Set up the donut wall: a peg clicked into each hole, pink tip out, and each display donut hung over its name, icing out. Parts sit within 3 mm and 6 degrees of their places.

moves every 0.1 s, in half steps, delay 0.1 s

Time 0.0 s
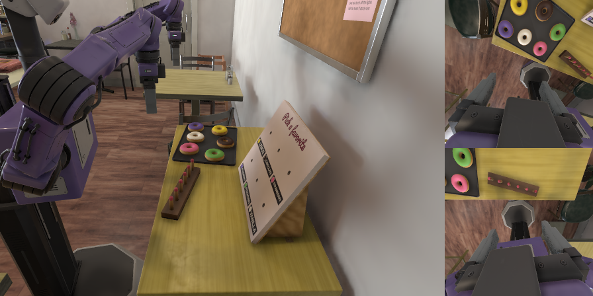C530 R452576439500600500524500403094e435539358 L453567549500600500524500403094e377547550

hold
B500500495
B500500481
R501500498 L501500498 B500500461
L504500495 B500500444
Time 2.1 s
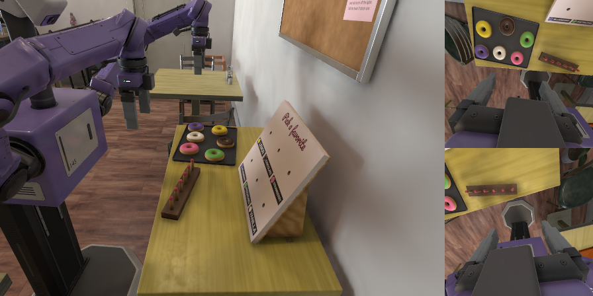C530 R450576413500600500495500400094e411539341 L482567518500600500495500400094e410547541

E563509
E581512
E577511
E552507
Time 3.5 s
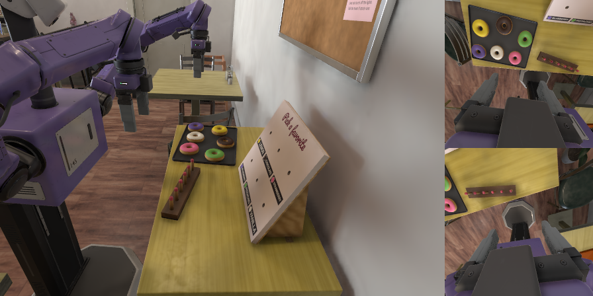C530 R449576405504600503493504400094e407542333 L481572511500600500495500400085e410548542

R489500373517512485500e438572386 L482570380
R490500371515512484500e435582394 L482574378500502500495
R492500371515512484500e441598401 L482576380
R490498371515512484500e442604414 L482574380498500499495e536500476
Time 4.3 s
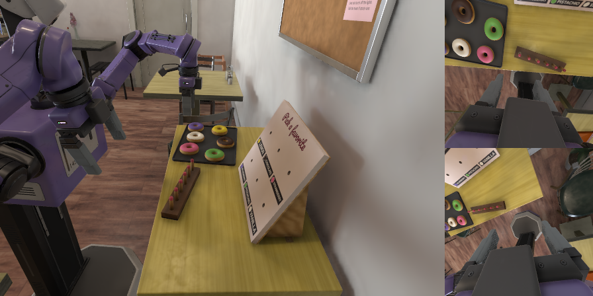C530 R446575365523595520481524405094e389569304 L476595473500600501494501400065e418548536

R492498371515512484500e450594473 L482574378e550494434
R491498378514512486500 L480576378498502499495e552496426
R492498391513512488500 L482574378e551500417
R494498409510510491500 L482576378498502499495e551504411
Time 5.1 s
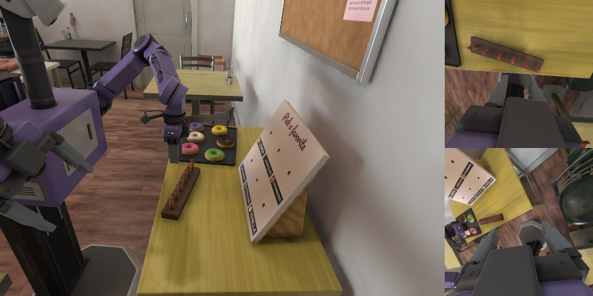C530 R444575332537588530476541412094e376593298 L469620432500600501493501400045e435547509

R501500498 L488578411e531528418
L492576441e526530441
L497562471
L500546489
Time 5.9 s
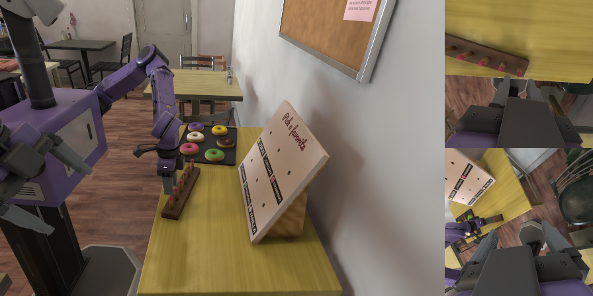C530 R444575332538588530476540412094e376594298 L467638417500600500493500400037e442554492

hold
hold
Le511516509
Le528542522
Le540566534
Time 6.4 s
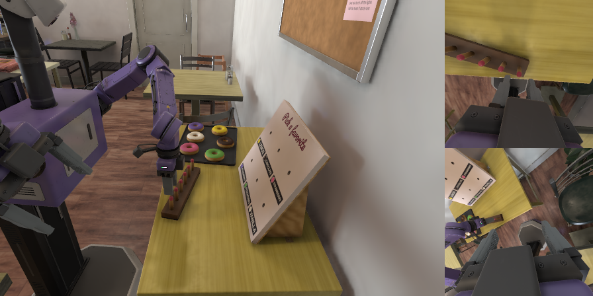C530 R444575332538588530476540412094e376594298 L467638417500600500493500400037e443554492

Le544582535
Le540586529
Le535590525
Le531596519
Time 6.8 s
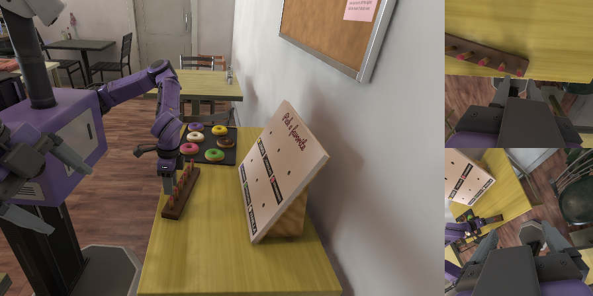C530 R444575332538588530476540412094e376594298 L467638417500600500493500400037e449566497

Le526598515
hold
hold
hold
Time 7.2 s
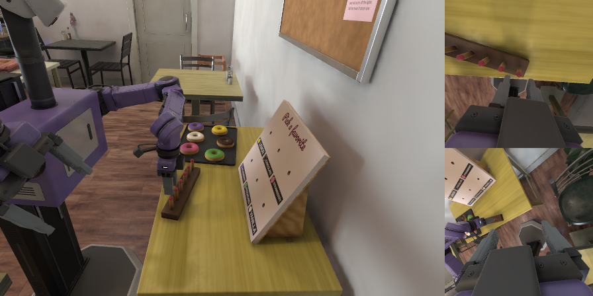C530 R444575332538588530476540412094e376594298 L467638417500600500493500400037e454582500

hold
L498520499500500500497e503520503
L500542500
L500564500500502500494
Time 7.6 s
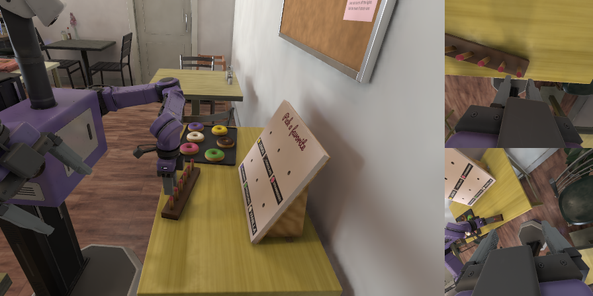C530 R444575332538588530476540412094e376594298 L467640417500600500493500400034e455585500

L500570500500502500492
L498562499e504538502
L498548499
L498528499
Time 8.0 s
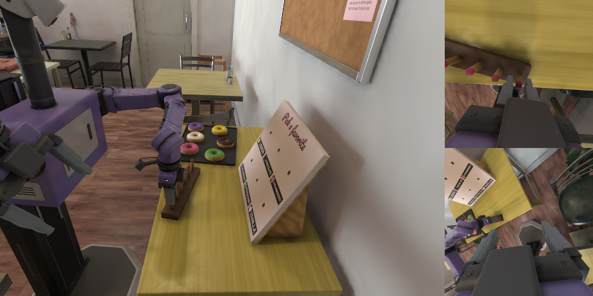C530 R444575332538588530476540412094e376594298 L467650417500600500493500400026e455589500

hold
hold
L500500500500500500474
hold
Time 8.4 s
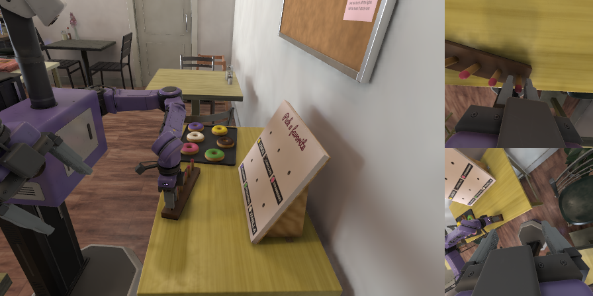C530 R444575332538588530476540412094e376594298 L467653417500600500493500400013e455592500

hold
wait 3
L500474500
L502448501499500497500
L507426499498498488500e495456507
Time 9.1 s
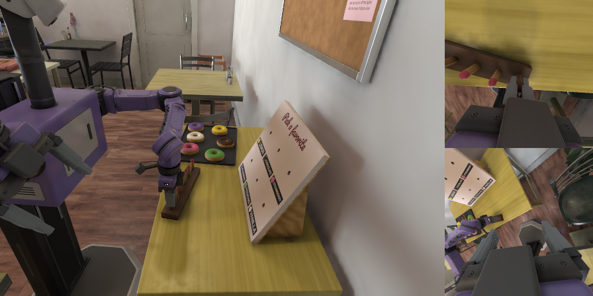C530 R444575332538588530476540412094e376594298 L467652417500600500493500400013e455591500

L518422499499498476500e494452500
L542426493501496466500e493456495
L568432491499496459500e493458491
L590436485499496454500e494466483
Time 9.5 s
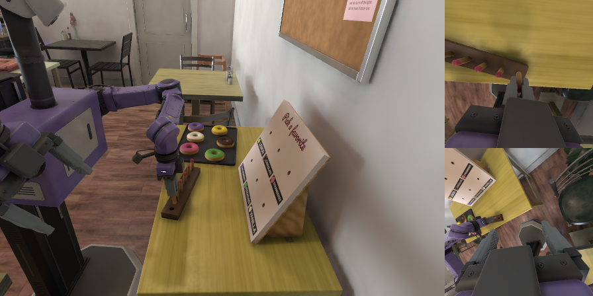C530 R444575332538588530476540412094e376594298 L470640417511599500494500400013e454584500

L602438483499496454500e495474481
L606438483500496452500e496480477
L608438483500496452500e497484475
L606438483500496452500e497488475
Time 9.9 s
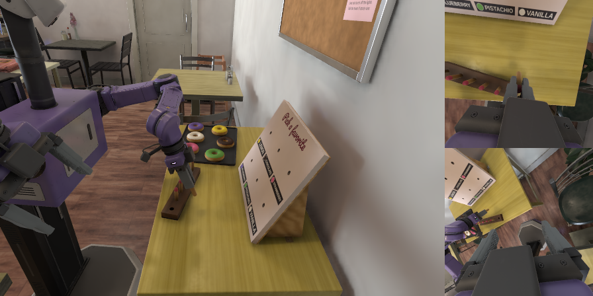C530 R444575332538588530476540412094e376594298 L486629414536593500497501400012e453579497

R500500500 L606438483500496452500e498490473
L606436483498496452500e498494473
L608434483498496452500e499496471
L606434483498496452500e498498469
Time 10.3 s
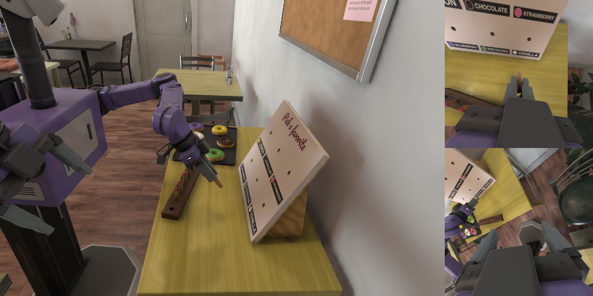C530 R444575332538588530476540412094e376594298 L506617410563578502500502400012e453576491

L606434484500496452500e496498466
L602436483499496454500e495498464
L597438485498496456500e495500464
L587452488499498461500e496502466
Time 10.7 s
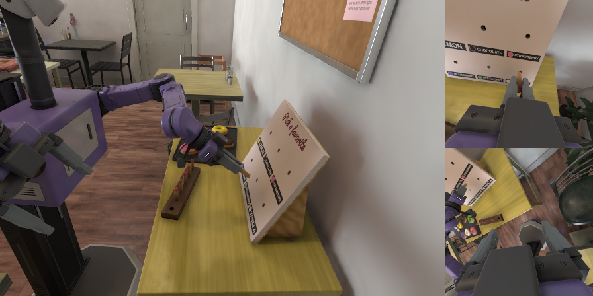C530 R444575332538588530476540412094e376594298 L522607408579561503503501400012e452576486

L577468492500498468500e497508471
L558488495500500478500e500514478
L541500499501500487500e500510485
L522506500500500494500e500508494
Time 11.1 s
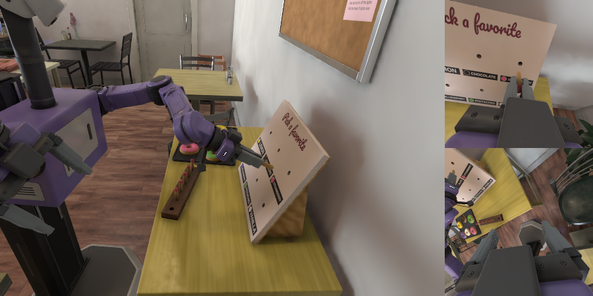C530 R444575332538588530476540412094e376594298 L535601406589545504505500400012e452577481

hold
hold
hold
hold
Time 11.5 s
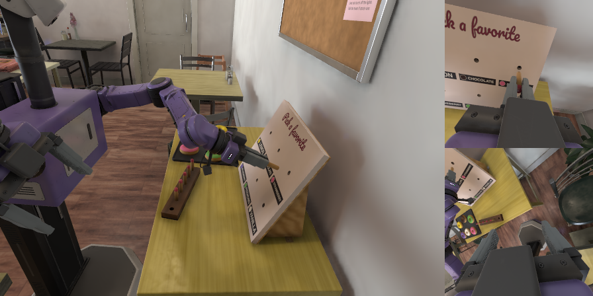C530 R444575332538588530476540412094e376594298 L538601406590542504505500400013e452578480

L515508500
L530514499
L539518499
L539518501
L533514503
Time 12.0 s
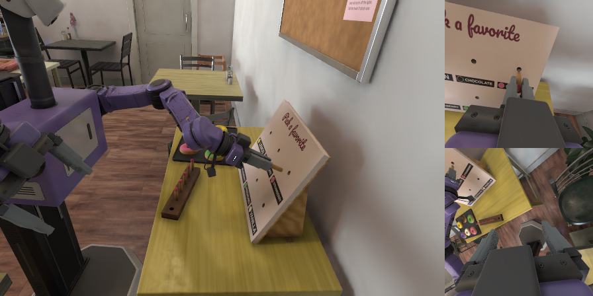C530 R444575332538588530476540412094e376594298 L543604406590543505505500400012e452580476

L527512502
L525510502
L523512501
L525512502
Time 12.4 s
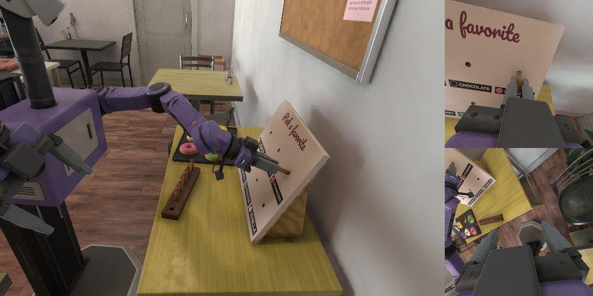C530 R444575332538588530476540412094e376594298 L547605406590543504505500400013e451581474

L529516503
L536520502
L536520502
L533520503498502499500
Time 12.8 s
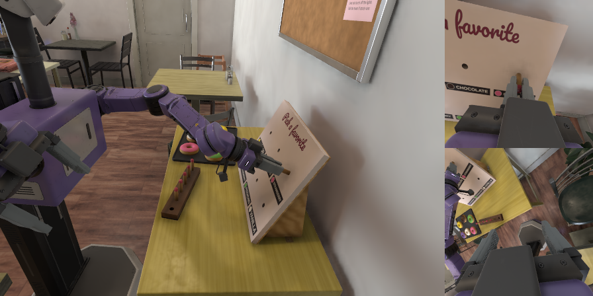C530 R442574332538588530476540412094e376594298 L550606406590543505505501400013e450583470

hold
hold
hold
hold
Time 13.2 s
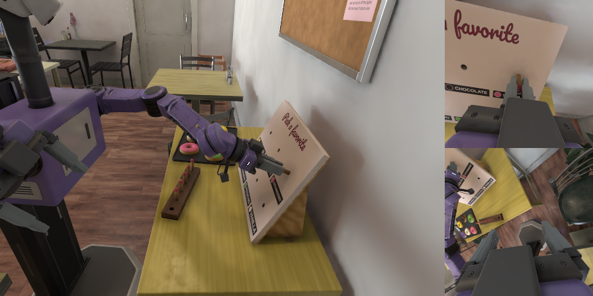C530 R442574332538588530476540412094e376594298 L551607406591542505505500400013e450584470

hold
L510512502e505506509
L499506502499502502522
L496504500
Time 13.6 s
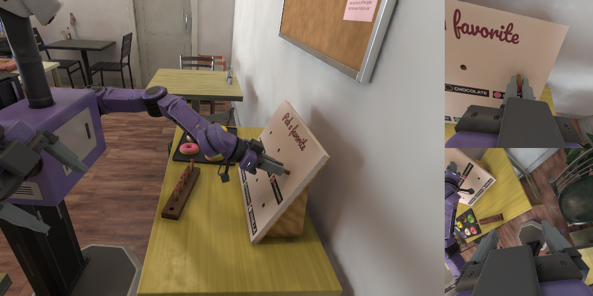C530 R443574332538588530476540412094e376594298 L551607406591542505505500400013e451584471

hold
hold
L489494500
L470490499501500509500
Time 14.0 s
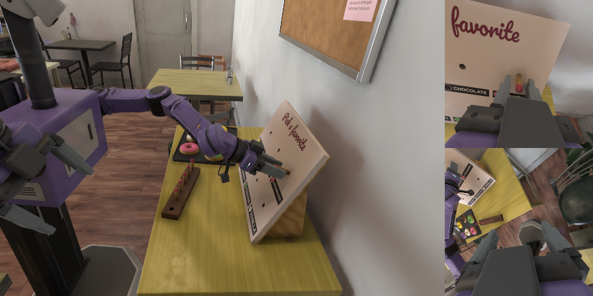C530 R444575332538588530476540412094e376594298 L550607406591542504504500400035e451583472

L444484499501502520500
L414486504500502532500e505472545
L391500514501504539500e509478558
L383524524501504546500
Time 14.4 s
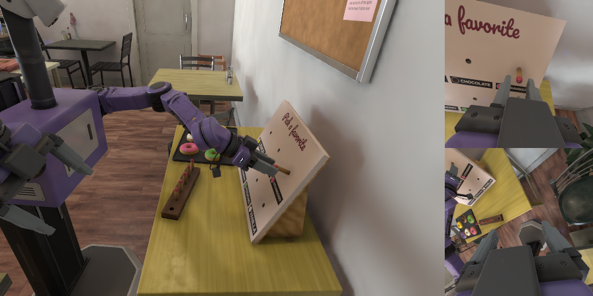C530 R444575332538588530476540412094e376594298 L543605406586550503503500400035e452580477

L383544533500504548500
L385554538500504548500e507496563
L385558540502504548500e505504562
L384558541502504548500e503504555
